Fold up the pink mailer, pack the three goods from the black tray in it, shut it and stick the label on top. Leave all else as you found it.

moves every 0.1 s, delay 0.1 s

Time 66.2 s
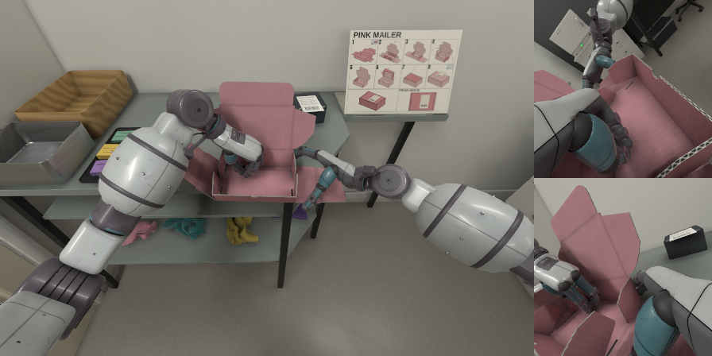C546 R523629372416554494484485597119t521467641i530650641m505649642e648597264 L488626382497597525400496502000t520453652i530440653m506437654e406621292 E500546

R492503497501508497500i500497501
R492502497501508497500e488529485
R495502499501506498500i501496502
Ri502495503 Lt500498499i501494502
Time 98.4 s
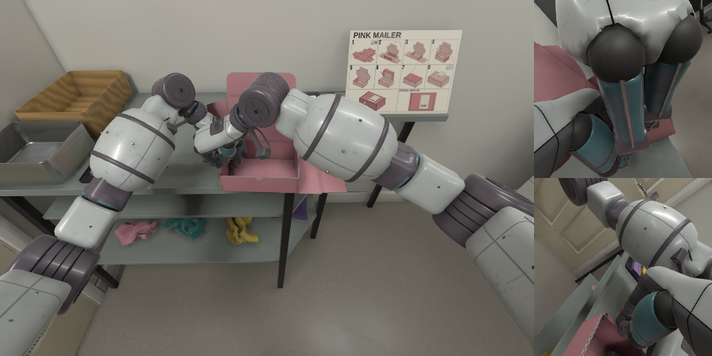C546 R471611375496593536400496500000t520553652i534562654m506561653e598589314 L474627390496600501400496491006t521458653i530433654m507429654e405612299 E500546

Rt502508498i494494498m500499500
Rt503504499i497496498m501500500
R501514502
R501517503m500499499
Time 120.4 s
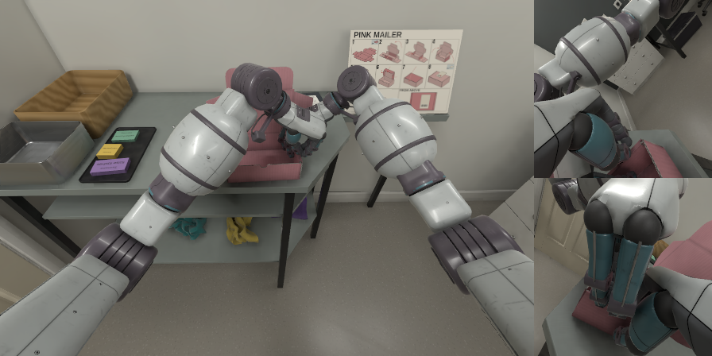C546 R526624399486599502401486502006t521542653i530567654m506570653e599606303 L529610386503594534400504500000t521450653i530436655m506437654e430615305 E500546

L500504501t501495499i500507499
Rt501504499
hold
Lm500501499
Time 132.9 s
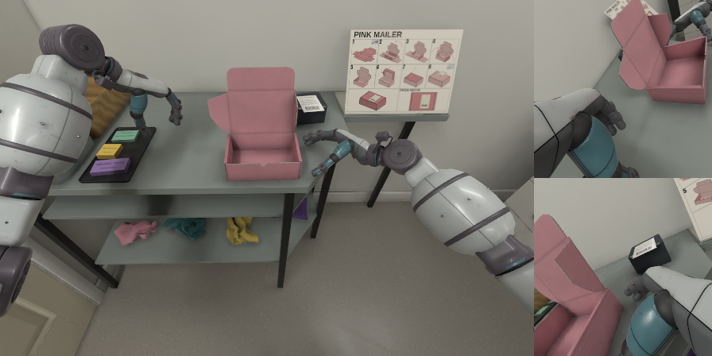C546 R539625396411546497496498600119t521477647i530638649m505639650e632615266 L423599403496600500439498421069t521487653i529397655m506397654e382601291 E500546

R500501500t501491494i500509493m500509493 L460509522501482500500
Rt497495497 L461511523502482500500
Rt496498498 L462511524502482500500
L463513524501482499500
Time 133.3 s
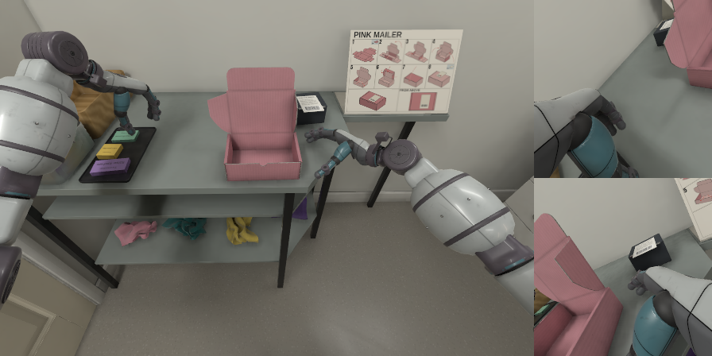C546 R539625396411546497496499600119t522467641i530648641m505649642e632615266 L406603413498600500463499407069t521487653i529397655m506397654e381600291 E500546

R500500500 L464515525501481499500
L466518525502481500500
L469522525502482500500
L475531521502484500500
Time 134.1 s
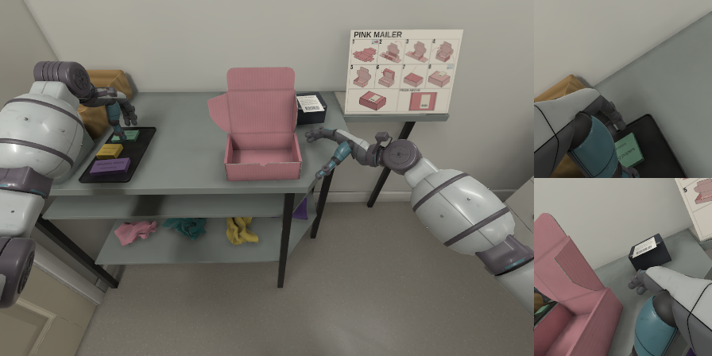C546 R539625396411546497496499600119t521467640i530649641m505650642e632615266 L383621429501600501507501400069t521486653i529397655m506397654e385601294 E500546

hold
hold
hold
R499500499
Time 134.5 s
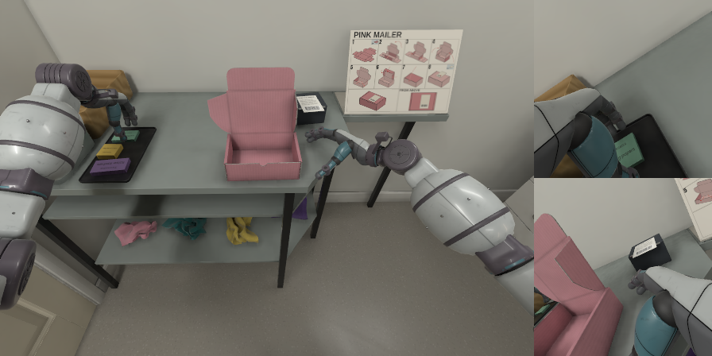C546 R539625396411546497496499600119t521467640i530649641m505650642e632615266 L383621429500600502506502400069t521487653i529397655m506397654e385601294 E500546

R499499498
hold
hold
R500500500
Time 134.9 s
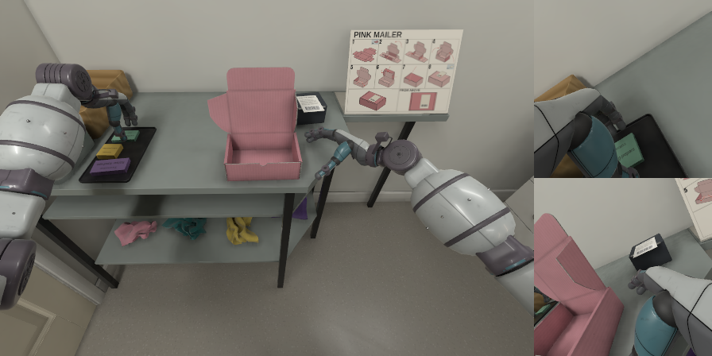C546 R538625396411546497496499600119t521467640i530649641m505650642e632615266 L383621430500600502506502400069t521486653i529397655m506397654e385601294 E500546

hold
L500501500t500499500i500502500m500501500
L500506500t500496500i500503500
L500512500t500499500i500501500
L500515500
L500513500500499500500
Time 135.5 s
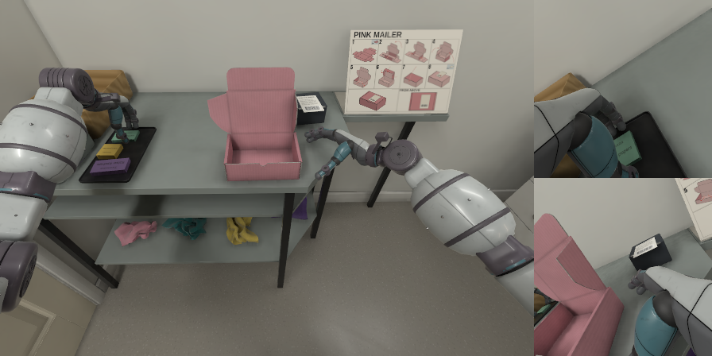C546 R538625396411546497496499600119t521467640i530649641m505650642e632615266 L383625430500600502506502400066t521485653i529399655m506398654e386602293 E500546

L499507500
hold
L500503500
hold
Lt501498500i500502500m500502500
Lt501495500i500505500m500505500
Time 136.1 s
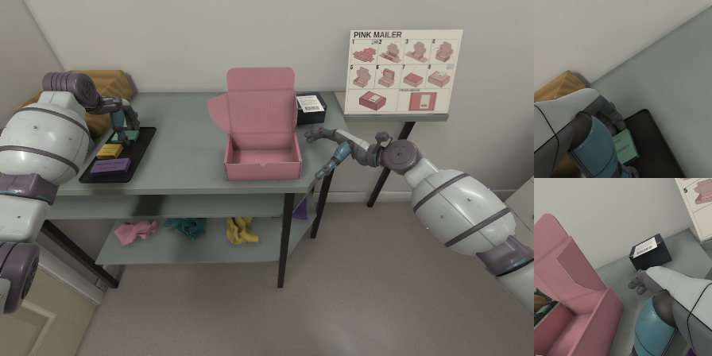C546 R538625396411546497496499600119t521467640i530649641m505650642e632615266 L383626430500600501507501400066t521485653i529399655m506398654e386603294 E500546

hold
Li500505500m500505500
Lt500496500i500505500m500505500
Lt500496500i500505500m500505500
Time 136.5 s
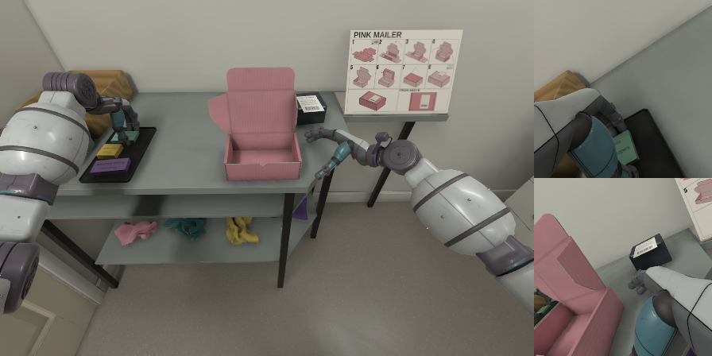C546 R538625396411546497496498600119t521467640i530649641m505650642e632615266 L383626430500600501507501400058t521483653i529404655m506404654e386603294 E500546

Lt500495500i500505500m500505500
Li500505500m500505500
Lt501500500i500505500m500499500
Lt501497500i500501500m500500499
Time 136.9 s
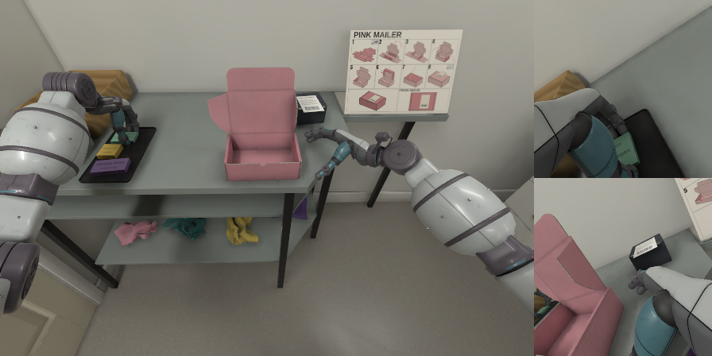C546 R538625396411546497496498600119t521467640i530649641m505650642e632615266 L383626430500600501507501400053t521482653i529410655m506408654e386603294 E500546

Lt501492499i500503499m500501499
Lt501487499i500505499m500504500
Lt501487499i500506499m500504500
Lt501487499i500507499
Lt501487499i500508499m500505499
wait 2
L503489497500504500500
L510474492500509500500
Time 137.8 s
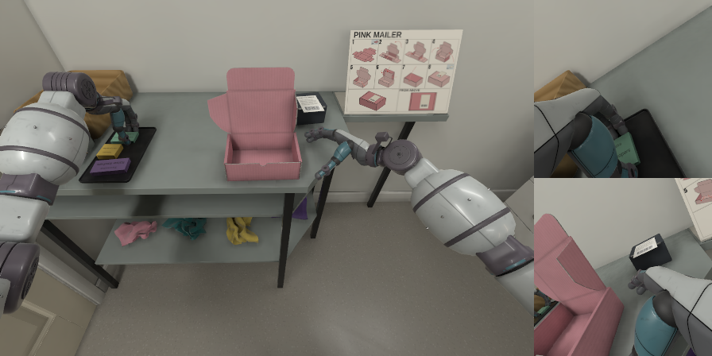C546 R538625396411546497496499600119t521467640i530649641m505650642e632615266 L383626429500600501506501400049t521480653i529411655m506410654e385602294 E500546

L522467483501514500500
L533470475500517500500
L540475471500519500500
L543480471500520499500
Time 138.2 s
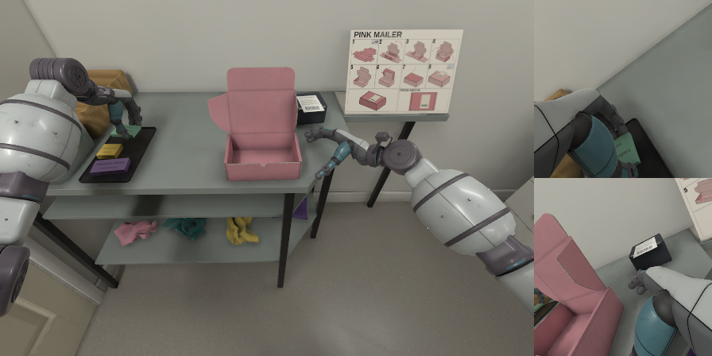C546 R538625396411546497496498600119t521467640i530649641m505650642e632615266 L394613421500600502485502401049t521480653i529411655m506410654e382603290 E500546

L545484472499520499500
L546485474499520499500
L548486475499520499500
L549487476499520499500
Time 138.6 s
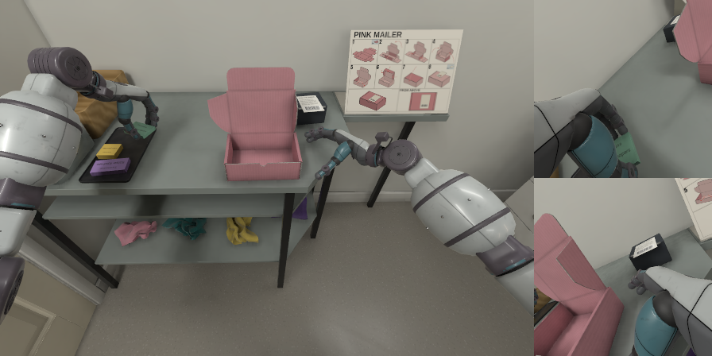C546 R538625396411546497496499600119t521467640i530649641m505650642e632615266 L414606409500600503456503410049t521480653i529411655m506410654e382605288 E500546

L550489477499520500500
L551490479499519500500
L552491481498519499500
L553492483498520499500
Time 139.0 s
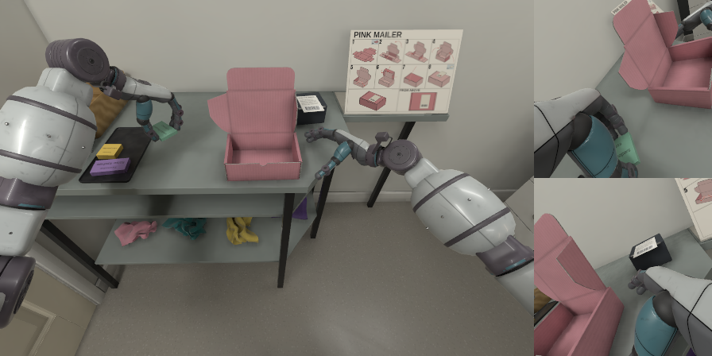C546 R538625396411546497496499600119t521467640i530649641m505650642e632615266 L435601399500600502433502426049t521480653i529411655m506410654e386606291 E500546

L553493484499520499500
L554494486499520499500
L555496489499520499500
L556500492499519500500
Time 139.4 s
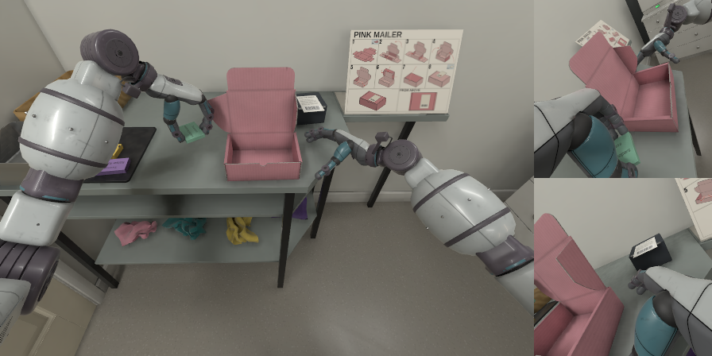C546 R538625396411546497496499600119t521467640i530649641m505650642e632615266 L458599393501600501414501449049t521480653i529411655m506410654e396606298 E500546

L555503496500519500500
L555506498500520499500
L553512502500519499500t500487499
L549520504500518500500
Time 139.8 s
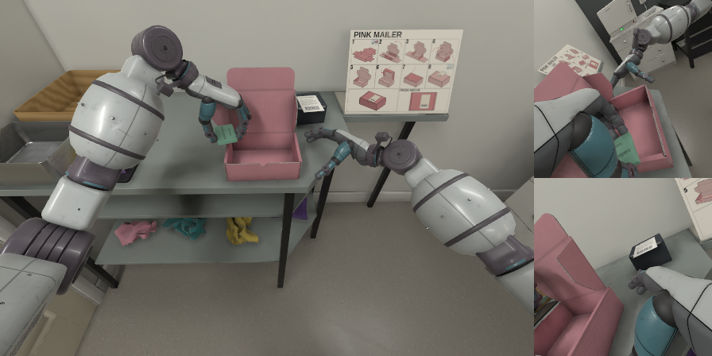C546 R538625396411546497496499600119t521467640i530649641m505650642e632615266 L482601391501600501403501477049t521480653i529411655m506410654e410605307 E500546

L540532506500515500500
L530541507500510499500
L517545505500505499500
L506542502
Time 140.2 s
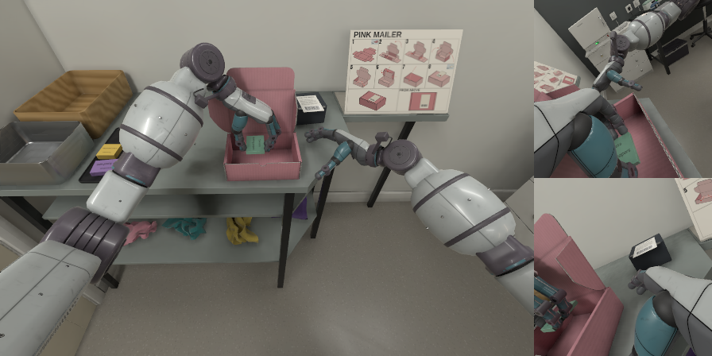C546 R538625396411546497496499600119t521467640i530649641m505650642e632614266 L498616393501600500400501496049t521480654i529411655m506409654e420607308 E500546

L500530500
L499517499
L500507500
L500504500
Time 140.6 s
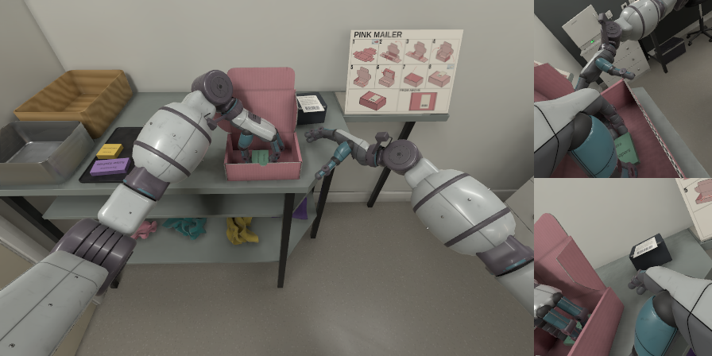C546 R538625396411546497496498600119t521467640i530649641m505650642e632615266 L499626394501600500400501496049t521480654i529411655m506409654e421611306 E500546

hold
hold
L500501501500500500500
hold
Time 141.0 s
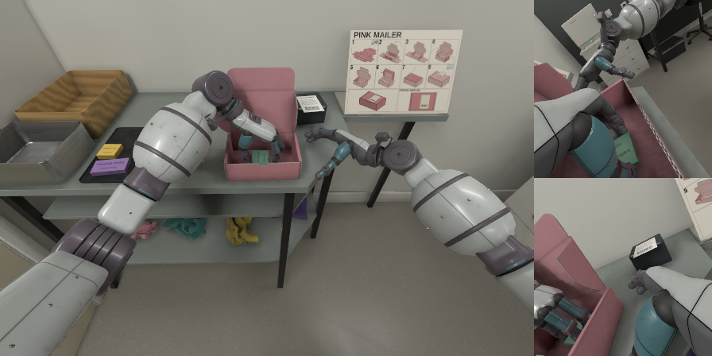C546 R538625396411546497496498600119t521467640i530649641m505650642e632615266 L499626394501600501400501496049t521480654i529411655m506409654e421610306 E500546

hold
hold
L500500500500500500500
hold
hold
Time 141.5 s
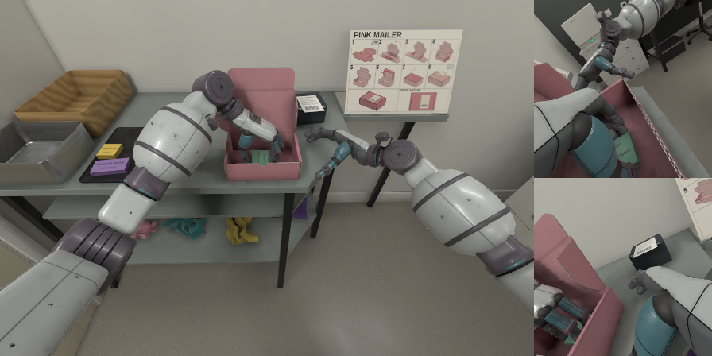C546 R538625396411546497496499600119t521467640i530649641m505650642e632615266 L499626394500600501400500497049t521480654i530411655m506409654e421610306 E500546

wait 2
Lt500494499i500504499m500503499
Lt501500500i500501500m500501500
Lt500501500i500499500m500499500
hold
Lt499500500i500499500m500498500
Lt500501500i500499500
Lt500504500i500494500m500495500
Lt500507500i500489500m500491500
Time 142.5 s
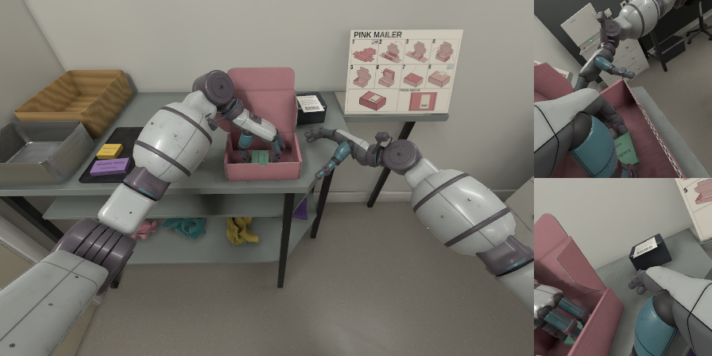C546 R538625396411546497496499600119t521467640i530649641m505650642e632614266 L499626394500600501400500496055t521483654i530408655m506407655e421610306 E500546

Lt500508500i500488500m500489500
Lt500504500
Lt501500500
Lm500499500
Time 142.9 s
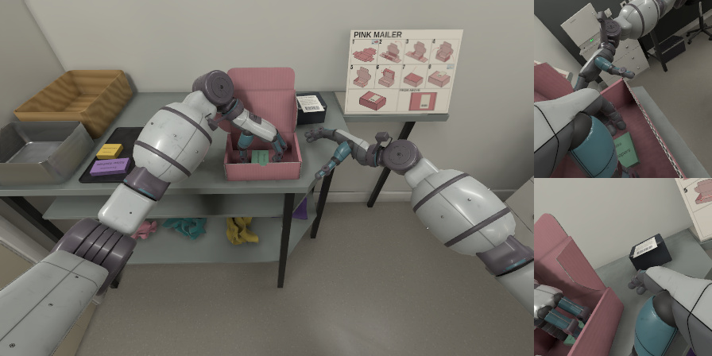C546 R538625396411546497496499600119t521467640i530649641m505650642e632614266 L499626394500600501400500496073t521490654i530396655m506396655e421610306 E500546

L500489500500500499500
L499470500
L494455499500498500500
L486452497500495500500
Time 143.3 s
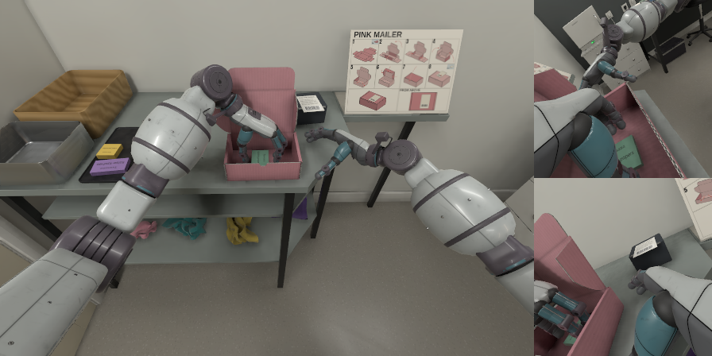C546 R538625396411546497496499600119t521467640i530649641m505650642e632614266 L499618394501600501400501496072t522489654i530396655m506396655e420607309 E500546

L473458496500490500500
L460469496499486500500
L452479496499483500500
L448486497500482499500
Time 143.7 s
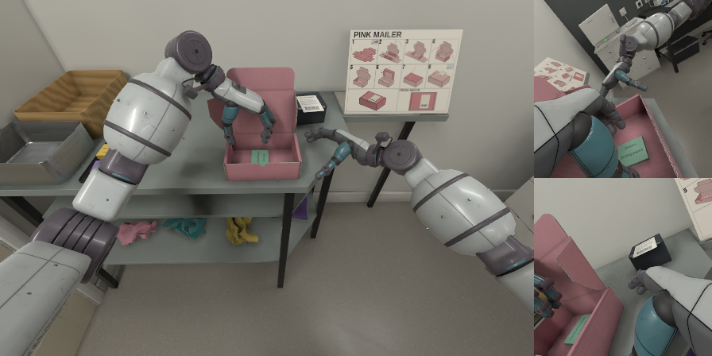C546 R538625396411546497496499600119t521467640i530649641m505650642e632615266 L485601392501600501402501479072t522488654i530396655m506396655e408604306 E500546

L447491499500482500500
L446495501500482500500
L447498502500483500500
L446499503500483500500
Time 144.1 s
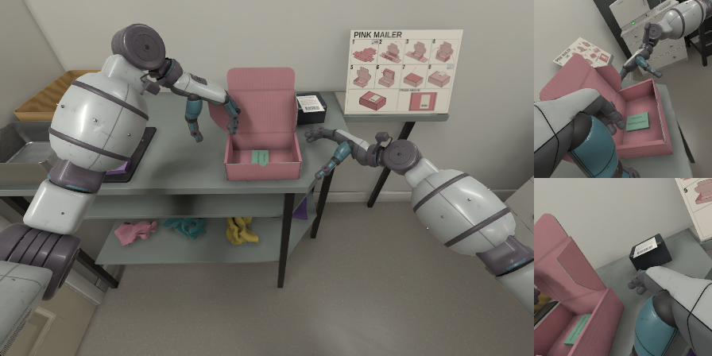C546 R538625396411546497496499600119t521467640i530649641m505650642e632615266 L462598392502600501412502453072t522488654i530396655m506396655e394605297 E500546

L446500505499482500500
L446502506499482501500
L447503506500482501500
L447504507501482501500
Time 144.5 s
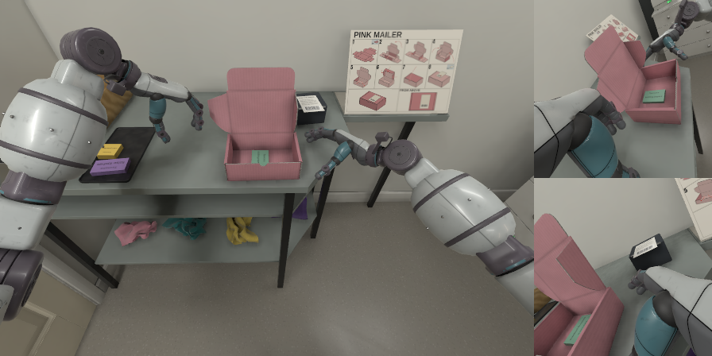C546 R538625396411546497496499600119t521467640i530649641m505650642e632615266 L438598394501600501427501431072t522488654i530396655m506396655e383605289 E500546

L447506508500482500500
L447506510500482500500e486500486
L447508511500482501500
L449510511500483501500
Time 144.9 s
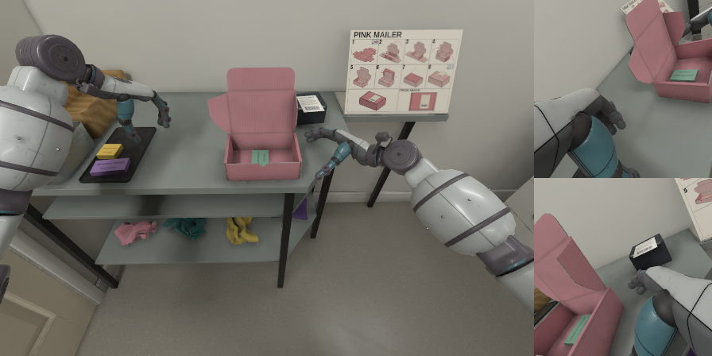C546 R538625396411546497496499600119t521467640i530649641m505650642e632615266 L415600398502600501449502414072t522488654i530396655m506396655e376604283 E500546

L449511512501483501500
L449513513501482501500
L450517513500482501500
L453521514500482501500
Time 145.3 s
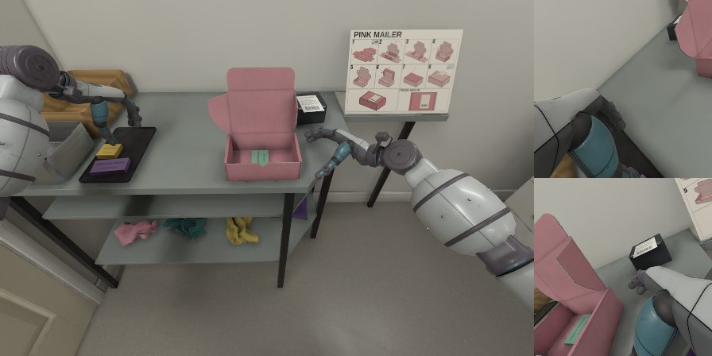C546 R538625396411546497496498600119t521467640i530649641m505650642e632614266 L392605404501600501473502404072t522488654i530396655m506396655e371603279 E500546

L459528514501483501500
L467537512501485501500
L479534507500489501500
L492518503
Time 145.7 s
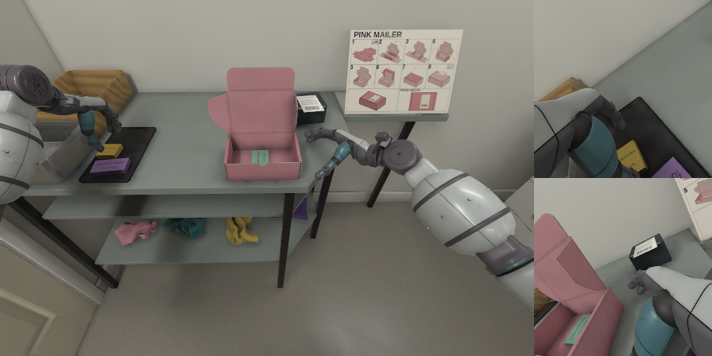C546 R538625396411546497496499600119t521467640i530649641m505650642e632614266 L376619409501600501497501400072t522488654i530396655m506396655e372606277 E500546

hold
hold
hold
hold
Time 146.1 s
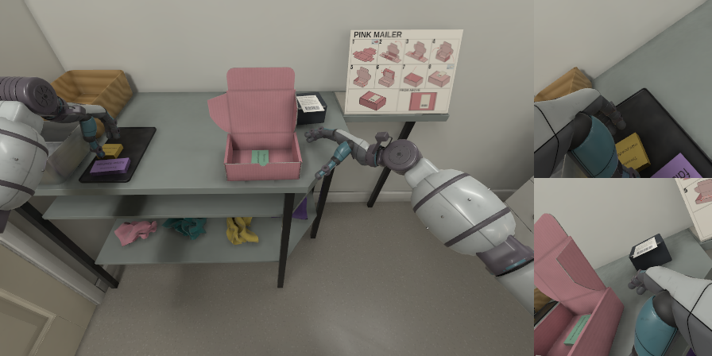C546 R538625396411546497496499600119t521467640i530649641m505650642e632614266 L375621409500600501499501400072t522488654i530396655m506396655e372606277 E500546

L500508501t500499500i500501500m500502500
L499514501500501500500m500501500
L499511501t500495500i500503500m500502500
L499504502t500501500i500499500m500501500
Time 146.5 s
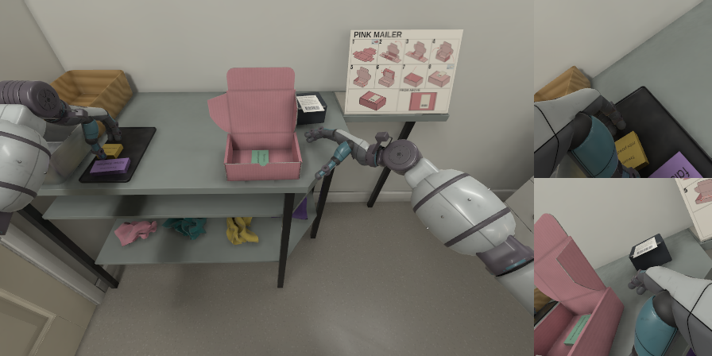C546 R538625396411546497496499600119t521467640i530649641m505650642e632614266 L374624410500600501498501400071t522488654i530396655m506397655e372607276 E500546

L500502503t500496500i500502500m500502500
L501503504t500501500i500500499m501500500
L500504504i500501500m500499500
L500505504m500499500
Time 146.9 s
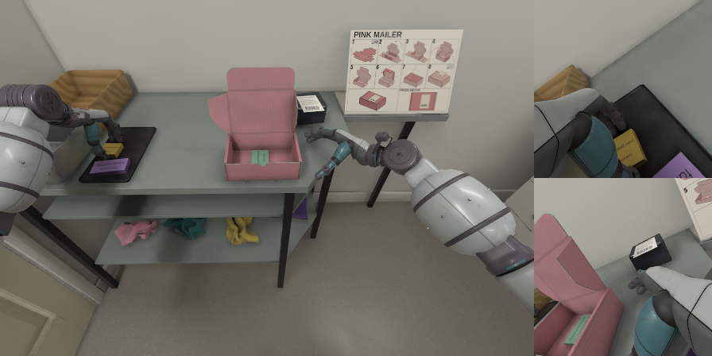C546 R538625396411546497496499600119t521467640i530649641m505650642e632614266 L375626411500600501498501400067t522486654i530398654m506398655e373607277 E500546

hold
hold
Lt500499500
L500503500501500500500
hold
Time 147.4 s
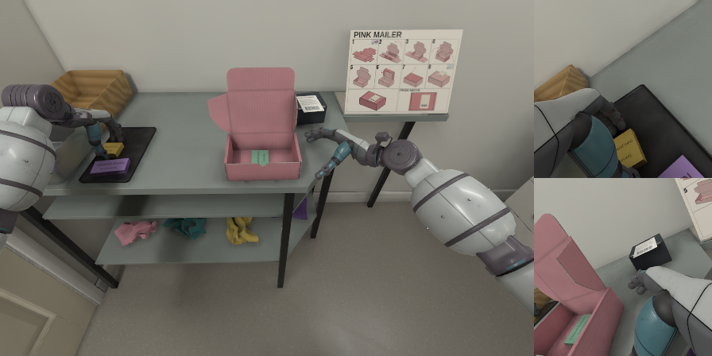C546 R538625396411546497496499600119t521467640i530649641m505650642e632615266 L375626412500600501498501400070t522488654i530398655m506397655e374607278 E500546

Lt500498500i500501500m500502500
Lt500495500i500504500m500505500
Lm500505500
Li500505500m500505500
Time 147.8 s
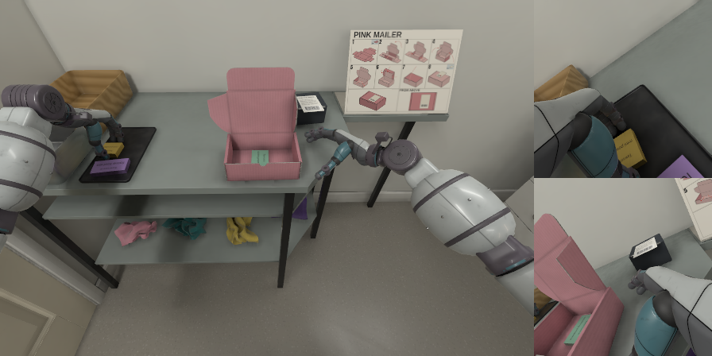C546 R538625396411546497496498600119t521467640i530649641m505650642e632615266 L375626412500600501498501400067t521487653i530400655m506400655e374607278 E500546

Li500505500m500505500
Lt500495500i500505500m500505500
Li500506500m500505500
Lt500495500i500506500m500505500
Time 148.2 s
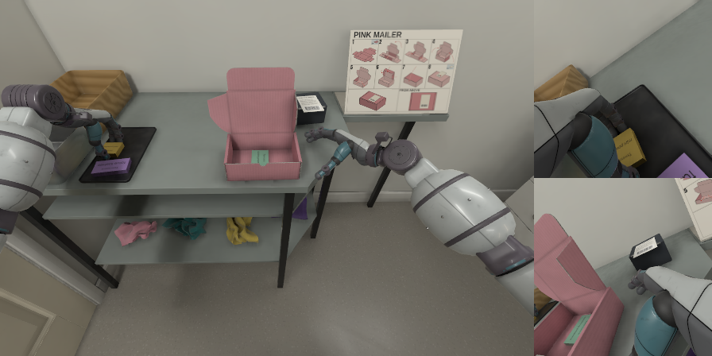C546 R538625396411546497496498600119t521467640i530649641m505650642e632615266 L375626412500600501498501400059t521485653i529406655m506406655e374607278 E500546

Lt500495500i500506500m500505500
Lt500499500i500501500m500502500
Lt500494499i500503499
Lt500489499i500506499m500502499
Lt501485499i500508499m500503499
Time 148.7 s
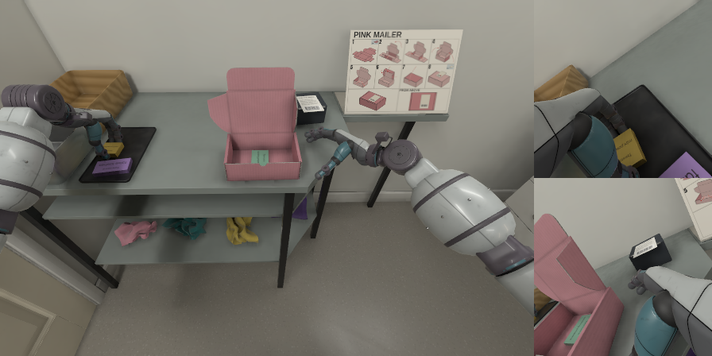C546 R538625396411546497496498600119t521467640i530649641m505650642e632615266 L375626412500600501498501400054t521485653i529410655m506410655e374607278 E500546

Lt501486499i500507499
Lt501485499i500509499m500505499
Li500509498
hold
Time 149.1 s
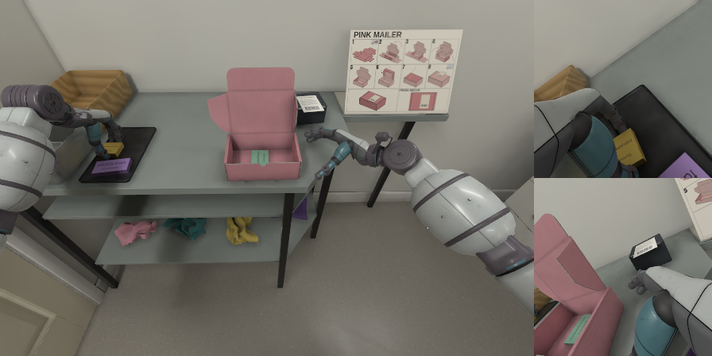C546 R538625396411546497496498600119t521467640i530649641m505650642e632615266 L375626412500600501498501400053t521484653i530411655m506411655e374607278 E500546

L500501500
L504489498500504500500
L511475496500508500500
L524467492501512500500
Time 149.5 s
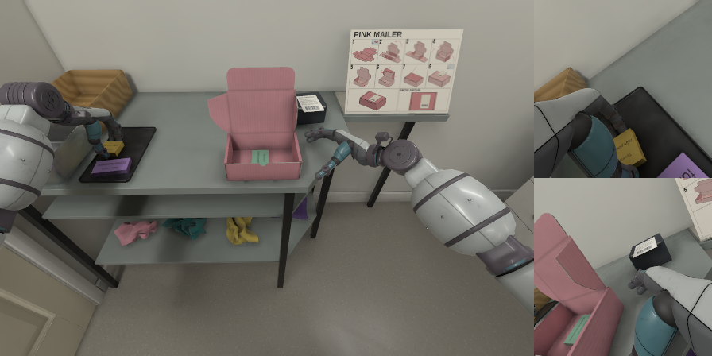C546 R538625396411546497496499600119t521467640i530649641m505650642e632614266 L377621411500600501492501400052t521484653i530411655m506411655e373606278 E500546

L538469487501516500500
L546475485500518500500
L549480485499518499500
L551484486499518499500
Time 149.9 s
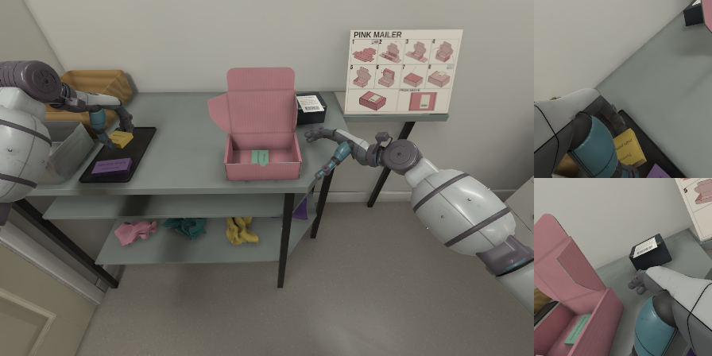C546 R538625396411546497496499600119t521467640i530649641m505650642e632615266 L395610405500600502468502405052t521484653i530411655m506411655e373605279 E500546

L551486487499518499500
L552486488499518499500
L553487489499518499500
L554490490499518500500
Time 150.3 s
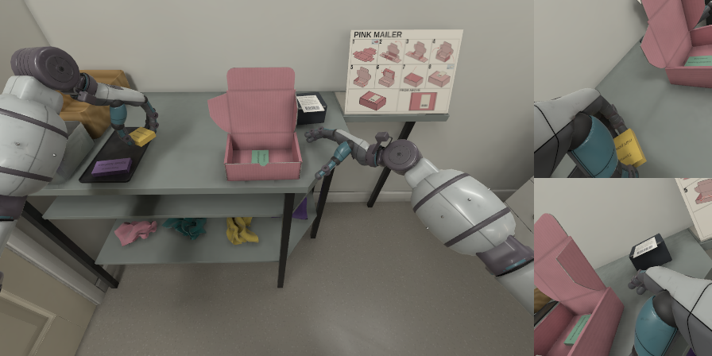C546 R538625396411546497496499600119t521467640i530649641m505650642e632614266 L417604399500600502444502417052t521484653i530411655m506411655e377605284 E500546

L554491491500518500500
L555491492500519499500
L554492492499518499500
L554494494499518499500
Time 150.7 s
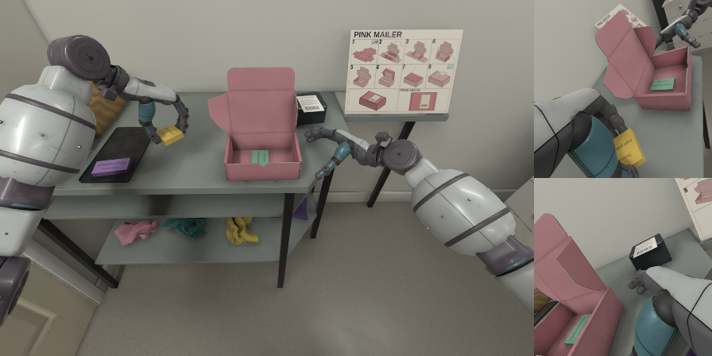C546 R538625396411546497496499600119t521467640i530649641m505650642e632614266 L441600395500600502424501436052t521484653i530411655m506411655e385605291 E500546

L555496495499518499500
L555497497499518499500
L555498498500518500500
L555501499500518500500
